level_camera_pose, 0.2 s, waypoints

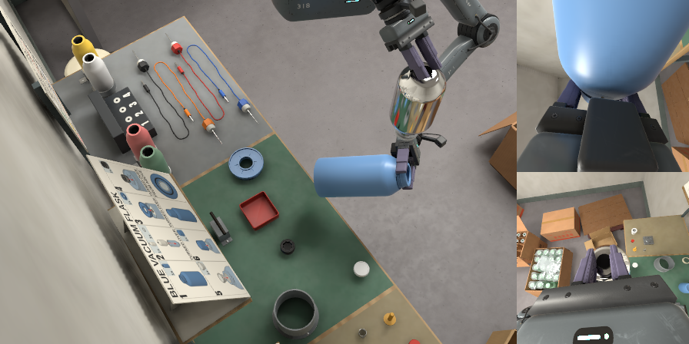R 275 943 740, 48 63 -61, -78 -1 -62, 27. L 284 1375 708, -24 -10 -97, 32 93 -18, 68. Camera 1627, -8 88 47, 100 9 0
R569736435548563439422499438027 L571844427476490403532593482068

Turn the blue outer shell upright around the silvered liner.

R568736435550563440424499436016 L568849428475490404508599488059
